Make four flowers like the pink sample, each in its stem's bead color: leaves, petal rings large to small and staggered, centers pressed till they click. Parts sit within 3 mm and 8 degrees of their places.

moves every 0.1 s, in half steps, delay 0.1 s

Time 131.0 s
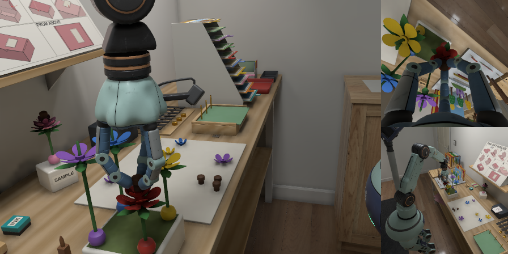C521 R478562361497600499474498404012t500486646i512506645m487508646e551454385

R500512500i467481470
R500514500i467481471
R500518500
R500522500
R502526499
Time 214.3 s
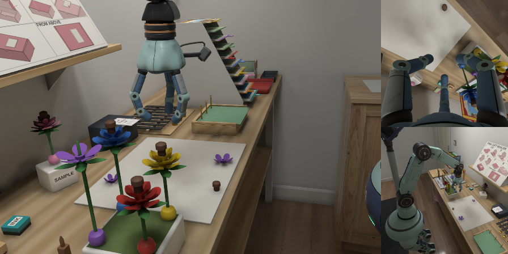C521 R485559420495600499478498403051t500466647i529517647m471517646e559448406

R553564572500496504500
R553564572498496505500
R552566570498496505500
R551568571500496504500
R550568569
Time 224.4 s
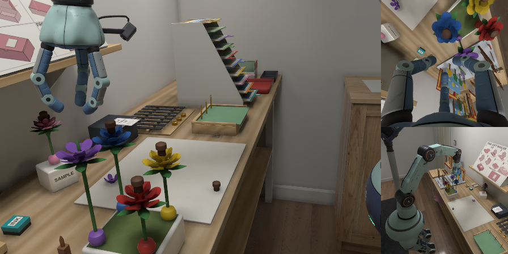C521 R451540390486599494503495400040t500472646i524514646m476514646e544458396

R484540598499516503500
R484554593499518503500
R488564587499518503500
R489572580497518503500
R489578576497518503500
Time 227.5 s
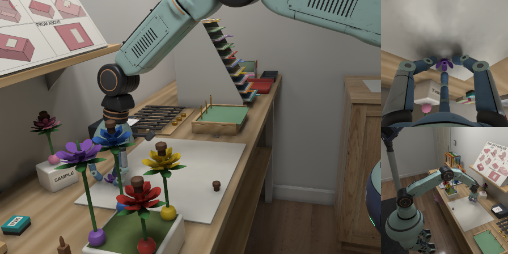C521 R442605443479598495473489404034t500476647i522513647m478513647e524495424

Rt500502499i498499499m501500499
Rm501500499
Ri498498499
Ri499498499
hold
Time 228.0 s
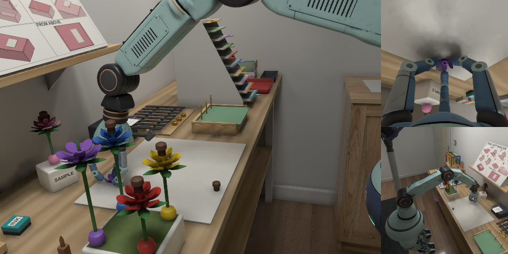C521 R442605443479598495473489404030t500478647i520512647m480512646e524495424

hold
R500498500
R500490500
R500482500
R500468500
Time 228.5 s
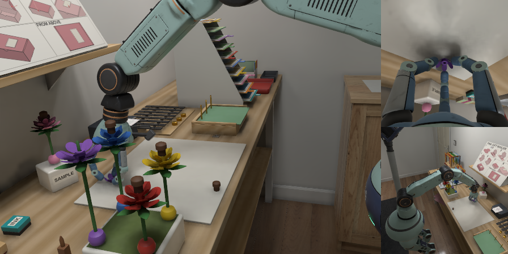C521 R442604443479598495473489404030t500478647i520512647m480512646e524494423

R500456500
R500458500
R500468500
R500484500
R500494500
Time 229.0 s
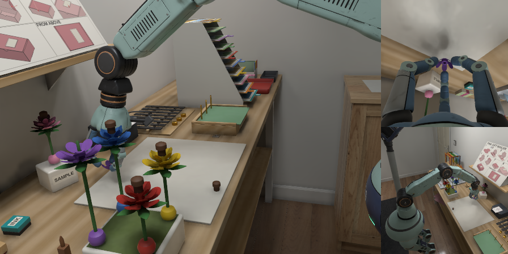C521 R442594443479598495473489404030t500478647i520512647m480512646e527489423

hold
hold
R503480488
R504456471500502500500
R507434457
R509424447501504502500
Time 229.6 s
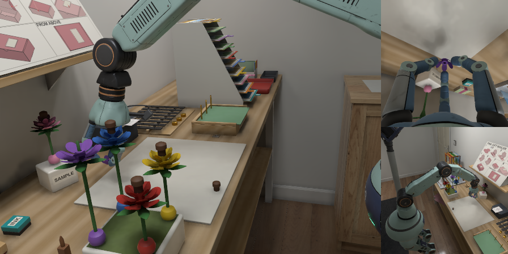C521 R443588439479598495472489405030t500478647i520512647m480512646e529482419

R510418440503506501500
R511420438502508499500
R512422435501508502500
R511426433501508502500
R511428429501508502500i498500500m500499500
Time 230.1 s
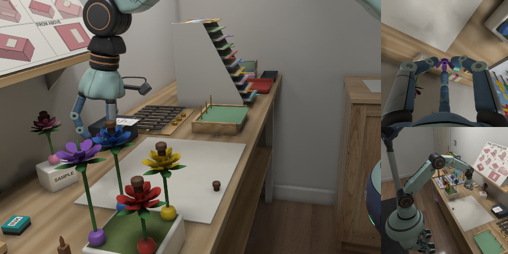C521 R446566423476597498467490406030t500478647i520512647m480512646e538466409

R512430426501508502500
R513434423501508502500
R513440419500508500500
R513446414500508500500i499498499
R514452412501508502500
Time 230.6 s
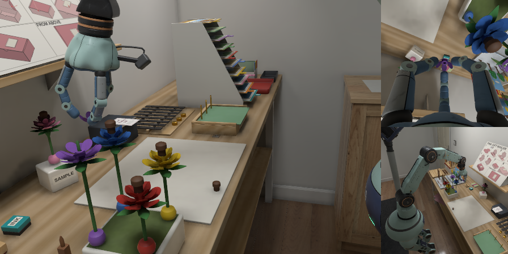C521 R449549404475597501460491409030t500478647i520513647m479511646e546458400

R514462407501508502500
R515472405501506502500
R514486407500504500500m501500500
R513498414500504500500
R509504434
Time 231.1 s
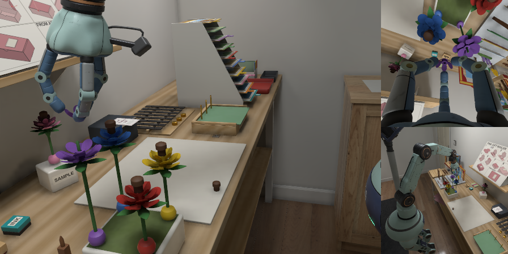C521 R453540377474596504454491412030t500478647i520512646m479511646e551453389

R507506459
R504504480
hold
hold
hold
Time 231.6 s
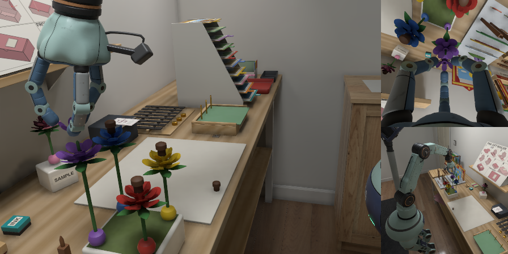C521 R454541369474596505453491412030t500478647i520512646m480512647e551454387

hold
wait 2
R504508498501498502500
R507516497502498504500
R505516497502498504500
R502512499
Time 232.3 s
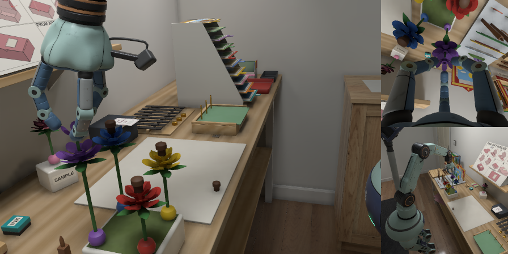C521 R455543368472596505455491411030t500478647i520512646m480512647e551453387

R500510500
R500510500
R500512500
R500512500
R500508500
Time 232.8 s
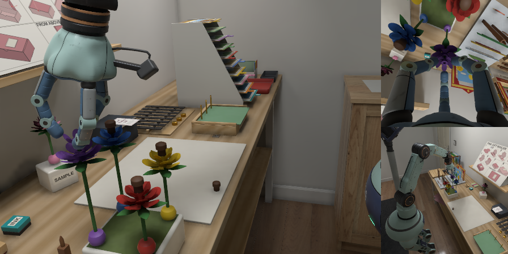C521 R455547368472596505455491411030t500478647i520512646m480512647e551454386

hold
hold
hold
Rt500501500i500499500
Rt500501500i499500500m501500500
R500498500t500498500i502501500m498501500
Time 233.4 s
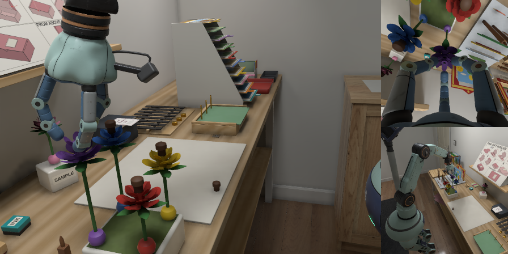C521 R455547368472596505455491411031t500477647i520512647m480512647e551454386

Rt500496500i503502500m497502500
Rm497502500
Rt500497500m498501500
Ri501500500
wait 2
R500498500
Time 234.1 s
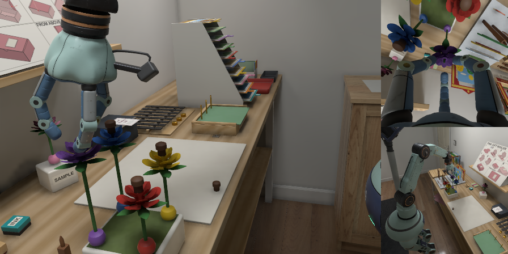C521 R455547368472596505455491411038t500473647i523513647m477513647e551454386

R501492502
R501482502
R514472516t500503499i497498499m503499499
R536468539501500497500t500506498i493496497m507496497
R555476561500500496500t500502499i498499499m503499499
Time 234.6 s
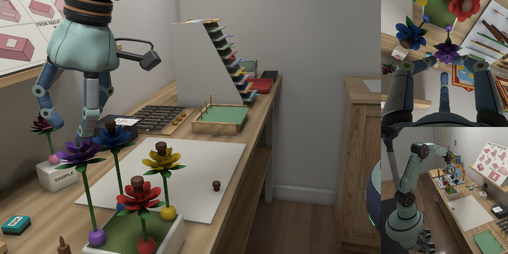C521 R459541372472596505455492411033t500475646i521512646m479512646e555450389

R565492574499500494500t500505499i494497498m506496498
R568512574498500492500t500500501i500500501m500500501
R565530574498500490500t500504499i495497499m505497499
R561544571499500489500t500498501i503502502m497502502
R559554565499500489500
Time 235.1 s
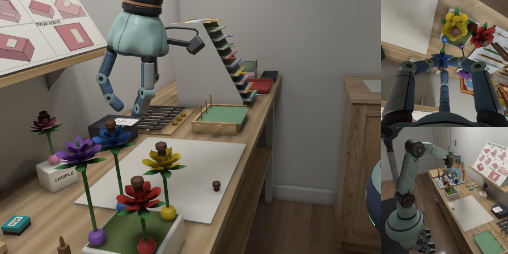C521 R477546392479598503454493411024t500479645i516510645m483510645e566444396

R555562562499500487500
R552566560499500487500
R550572556499500487500
R548576555499500489500i501500500
R544576552499500489500
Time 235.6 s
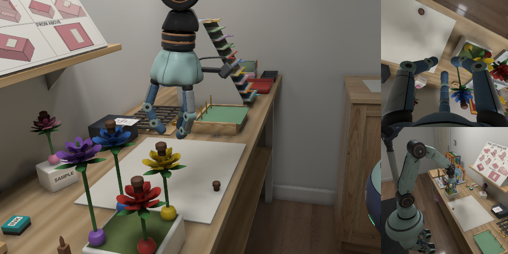C521 R492565408489599501454496411031t500477646i520512647m480512647e564445402

R545580550499500489500
R545582550499500489500
R542584547500500491500
R539584546499500494500
R537580542499500494500
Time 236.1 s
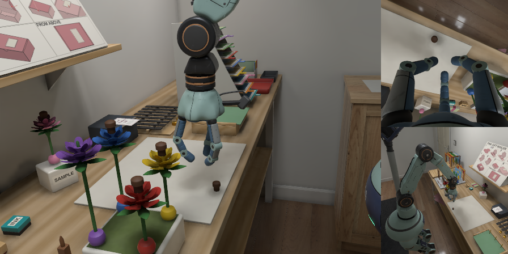C521 R503585420498600500454499411031t500477646i521512647m480512647e555451408

R530566532
R521546521
R512524512
R504510505
hold
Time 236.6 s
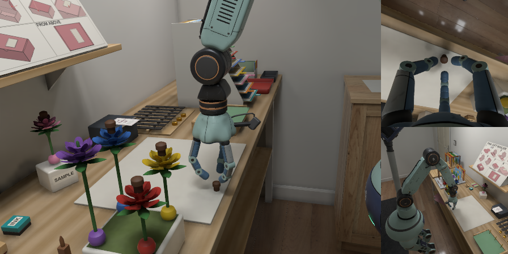C521 R509598426500600500454500411031t500477646i521512647m480512647e548458414

hold
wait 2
R501514502
R501526502
R500528500
R500522500
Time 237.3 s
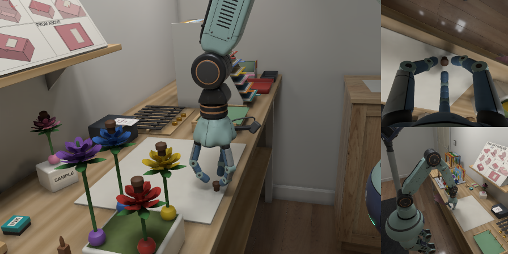C521 R509602427500600500454500411031t500477646i521512647m480512647e545461415

R500512500
hold
hold
Rt500504500i496498500m504497500
hold
Rt500504500i496498500m504497500
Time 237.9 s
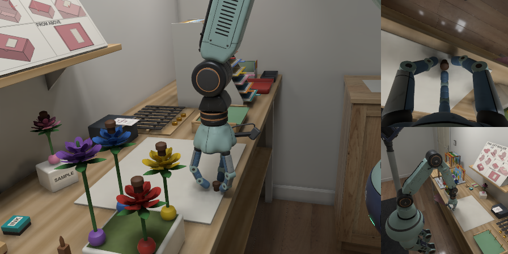C521 R509604427500600500454500411028t500478646i519511647m481511647e544462416

Rt500504500i496497500m505498500
Rt500504500i496497500m505498500
Rt500504500i496497500m505498500
Rt500504500i495498500m505497500
Rt500501499i497499498m503498498
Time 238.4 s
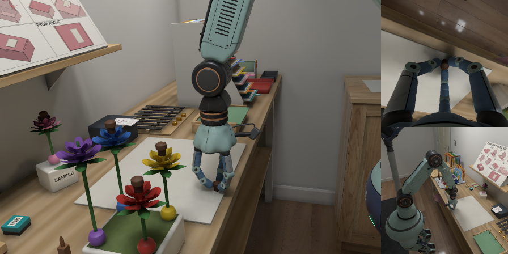C521 R509604427500600500454500411016t500484647i514508647m487508647e544462416

Rt500503498i495498497m504497497
hold
Ri496498498
hold
R500496500
R500486500
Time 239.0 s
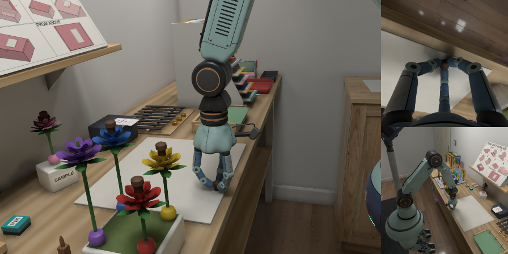C521 R509604427500600500454500411015t500484646i514508646m487507647e544462416

R500474500
R500460500
R500456500
R500462500
R500476500
